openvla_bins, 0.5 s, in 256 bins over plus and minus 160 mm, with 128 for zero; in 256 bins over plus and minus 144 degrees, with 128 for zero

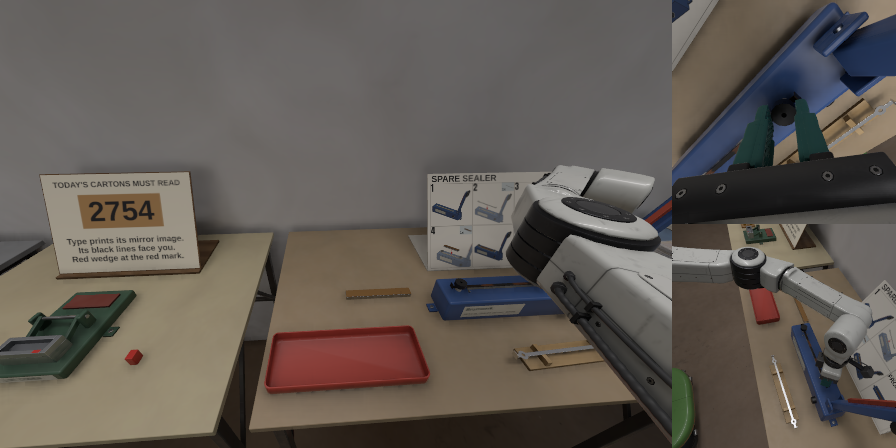R 534 126 550, 0 84 55, 86 28 -43, 26. Base. Camera 510, 0 -84 -54

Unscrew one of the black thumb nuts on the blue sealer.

128 128 128 128 83 99 0 128 128 128
